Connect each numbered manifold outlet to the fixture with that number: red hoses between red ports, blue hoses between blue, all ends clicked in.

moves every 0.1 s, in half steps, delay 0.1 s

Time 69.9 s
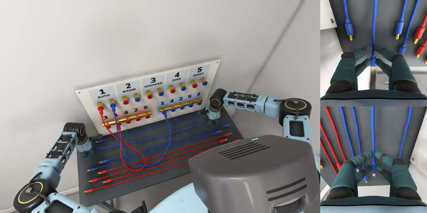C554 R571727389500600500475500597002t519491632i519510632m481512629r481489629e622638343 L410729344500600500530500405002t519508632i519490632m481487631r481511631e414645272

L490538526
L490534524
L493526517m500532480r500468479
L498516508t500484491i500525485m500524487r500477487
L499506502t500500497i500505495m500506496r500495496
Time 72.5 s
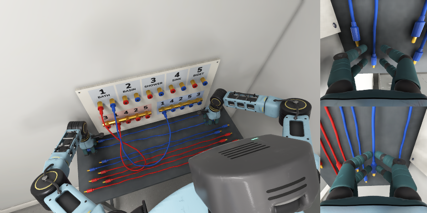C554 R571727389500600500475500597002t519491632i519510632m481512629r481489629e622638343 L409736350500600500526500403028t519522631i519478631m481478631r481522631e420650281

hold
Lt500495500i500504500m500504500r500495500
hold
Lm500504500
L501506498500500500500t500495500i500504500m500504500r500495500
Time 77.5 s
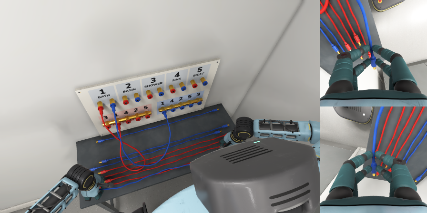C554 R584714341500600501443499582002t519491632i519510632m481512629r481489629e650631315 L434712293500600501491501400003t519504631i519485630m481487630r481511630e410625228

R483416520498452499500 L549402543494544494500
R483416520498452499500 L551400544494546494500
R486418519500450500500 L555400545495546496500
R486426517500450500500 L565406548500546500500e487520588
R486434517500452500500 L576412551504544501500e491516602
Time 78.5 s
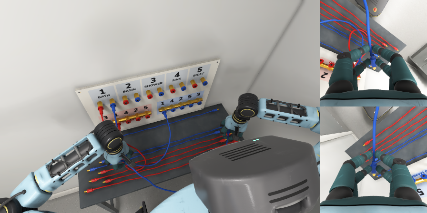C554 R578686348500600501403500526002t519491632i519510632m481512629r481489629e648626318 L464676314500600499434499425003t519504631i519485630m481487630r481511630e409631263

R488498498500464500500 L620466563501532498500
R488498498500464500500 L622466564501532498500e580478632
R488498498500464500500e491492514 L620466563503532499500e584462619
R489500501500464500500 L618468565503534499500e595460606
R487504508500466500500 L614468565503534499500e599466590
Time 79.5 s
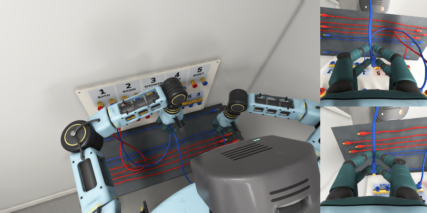C554 R571691357500600499403500476002t519491632i519510632m481512629r481489629e641626328 L511662344499600498406498465003t519504631i519485630m481487630r481511630e445623310

R465558598502492501500 L491484562503516497500
R467548592e437508552 L485492567504516499500
R471536585504498501500e440508544 L481502572504514501500
R476522576 L477510572506510502500
R478512564506500502500 L474514569506508500500
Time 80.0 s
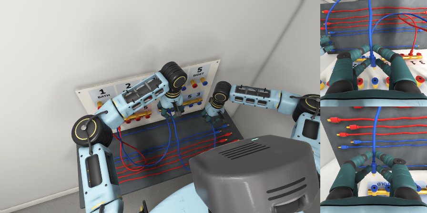C554 R564702378500600499405500470002t519491632i519510632m481512629r481489629e628629340 L510660359500600500403500477003t519504631i519485630m481487630r481511630e451621313

R481506546 L475514553506506500500
R486502531 L478512537
R491498516 L488506519504502501500
L494502506
hold
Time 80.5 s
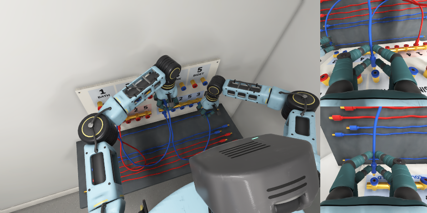C554 R561704388499600501405499470002t519491632i519510632m481512629r481489629e622630344 L506663371499600502402500482003t519504631i519485630m481487630r481511630e455622314

R501498498503500499500
hold
hold
hold
hold
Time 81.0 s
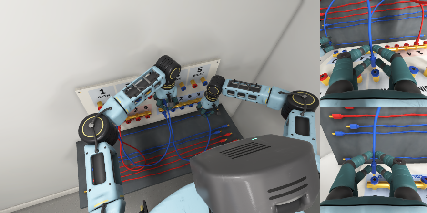C554 R561704389500600502405500470002t519491632i519510632m481512629r481489629e622630344 L506663371499600503402499482003t519504631i519485630m481487630r481511630e455622314

R497498497 L497498497
hold
hold
hold
hold
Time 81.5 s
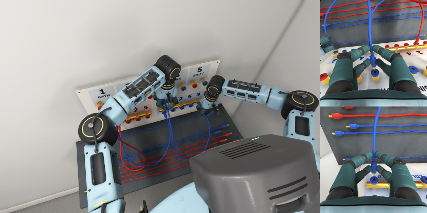C554 R561704389500600502405500470002t519491632i519510632m481512629r481489629e621630344 L506663371499600503402499482003t519504631i519485630m481487630r481511630e455622314

hold
R496498507
R492496518
R487496527
R487496529
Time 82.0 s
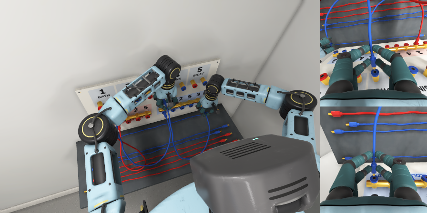C554 R560704391500600502405500470002t519491632i519510632m481512629r481489629e620630345 L506663371499600503402499482003t519504631i519485630m481487630r481511630e455622314

R490498520
R495498509502500501500
hold
hold
hold
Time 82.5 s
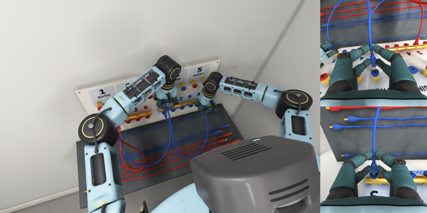C554 R559704394499600502405500470002t519491632i519510632m481512629r481489629e617631346 L506663371499600503402499482003t519504631i519485630m481487630r481511630e455622314

R494500513t500529481i500459469m500468478r500532479
R490502524t500534475i500453458m500461469r500539469
R488506532t500535474i500452456m500460467r500539468
R487508536t500532478i500455463m500464473r500536474
R488508532t500529482i500459469m500468479r500531479
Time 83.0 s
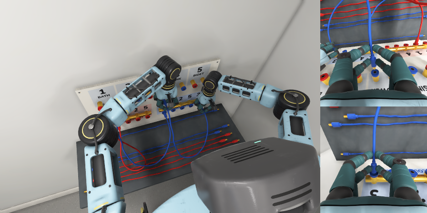C554 R558704396499600502405500470002t519491632i519510632m481511629r481490628e615631347 L506662370499600503402499482003t519504631i519485630m481487630r481511630e455622314

R490506524t500526485i500463475m500473484r500527484
R493504515t500522488i500468480m500478488r500522488
R497502503t500518490i500473485m500483492r500516492 L494506513
R500500494t500514493i500479489m500489495r500511495
R502498488t500510496i500485494m500495499r500505499e514490496
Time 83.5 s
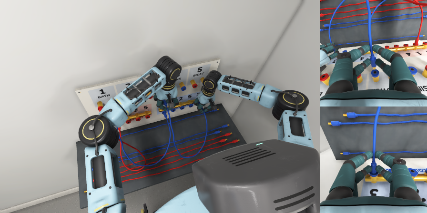C554 R558704396499600502405500470003t519491632i519510632m481512629r481488629e614632348 L506663371499600503402499482003t519504631i519485630m481487630r481511630e455622314

R502498488t500509496i500487494m500497499r500504499
Rt500510496i500485494m500496499r500506499
Rt500511495i500484493m500494497r500507497
R501498492t500512495i500483492m500492497r500509497
Rt500513494i500481491m500491496r500510496
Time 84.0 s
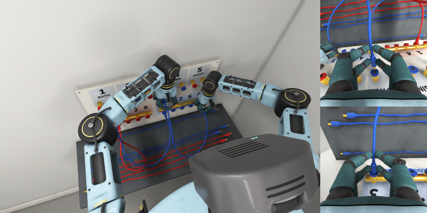C554 R558704396499600503405500470003t519491632i519510632m481512629r481487629e616630347 L505663372499600503402500482003t519504631i519485630m481487630r481511630e455622314

Rt500514494i500480491m500490496r500511496
Ri500479490m500488495r500512495
Rt500515493r500512495
R500498494t500509495i500485492m500492497r500508497
Rt500498498i500499497m500501500r500498500
R499498496t500489499i500510499m500508502r500491502
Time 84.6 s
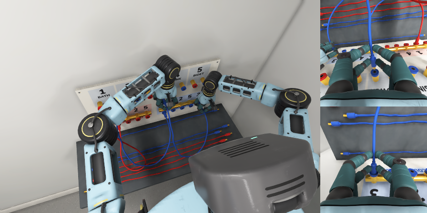C554 R558704396499600503405500470003t519491632i519510632m481512629r481488629e617630347 L506663372499600503402499482003t519504631i519485630m481487630r481511630e454622314

R500498494t500487500i500513500m500510502r500490502
R504494480t500488500i500513500m500510502r500490502
R509486465t500495500i500507500m500505501r500495501
R516478442i500502500r500498500
R524472424498500499500
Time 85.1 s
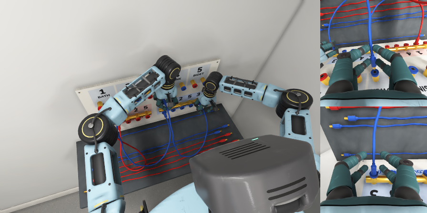C554 R559703393499600502405500470028t519477631i519522631m481522631r481478631e618630346 L506663371499600503402499482003t519504631i519485630m481487630r481511630e455622314

R532466407496502499500
R536460398494504498500
R540452395496510499500
R540446395496516499500e564482449
R541442398498520499500e562484442
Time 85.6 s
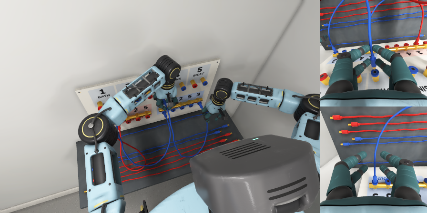C554 R566696375500600501404500472028t519478631i519522631m481522631r481478631e632627338 L506663371499600503402500482003t519504631i519485630m481487630r481511630e455622314

R540440399498520499500e555484438
R538444407498520499500
R532450418496518499500
R524462438496514499500
R515476459
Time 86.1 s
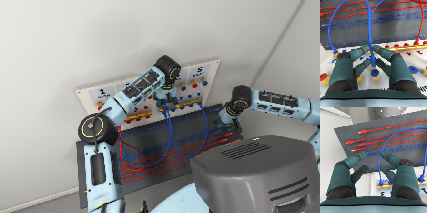C554 R574684355500600501401500486028t519478631i519522631m481522631r481478631e644625324 L506663371499600503402500482003t519504631i519485630m481487630r481511630e455622314

R507486477498504499500
hold
hold
hold
hold
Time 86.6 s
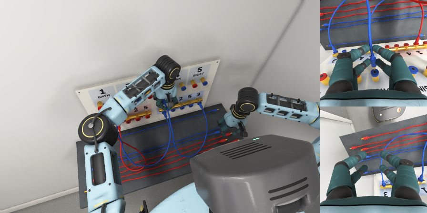C554 R576681350500600500401500490028t519478631i519522631m481522631r481478631e647624321 L506663371499600503402499482003t519504631i519485630m481487630r481511630e455622314

L497500501502500501500
L495502509504500501500
L493502515
L493500517
L492498518503500499500
L493498517
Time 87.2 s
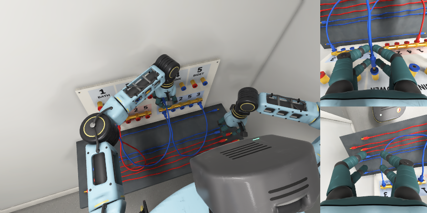C554 R576681350500600500401500490028t519478631i519522631m481522631r481478631e647624321 L505663374498600504402499482003t519504631i519485630m481487630r481511630e456622315

L494498511
hold
hold
R498500499
hold
hold
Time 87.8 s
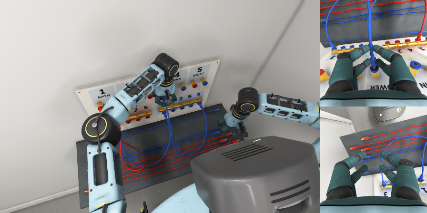C554 R576681350500600500401500490028t519478631i519522631m481522631r481478631e647624321 L504663376499600505402500482003t519504631i519485630m481487630r481511630e457621315

L494502513t500474483i500538475m500536476r500465476
L490504524t500469476i500545465m500543465r500459466
L485506533t500468475i500546463m500544464r500458464
L485508533
L485508533
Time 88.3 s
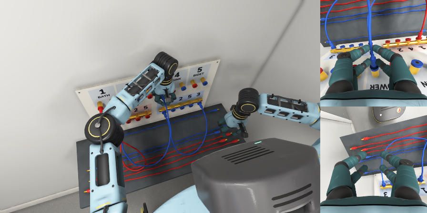C554 R576680349500600500401500490028t519478631i519522631m481522631r481478631e647624321 L504663378499600505402500482003t519504631i519485630m481488630r481511630e459621316

L488506524r500458464
L492506512
L496504501m500543463
L498502493
L500500487e483492495
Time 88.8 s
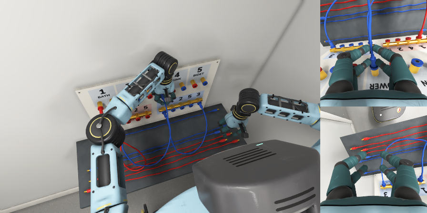C554 R576681349500600500401500490028t519478631i519522631m481522631r481478631e647624321 L504663379499600506402500482003t519504631i519485630m481488630r481511630e460622316

L500498487e490492497
L502498488
hold
hold
L501498492m500543464
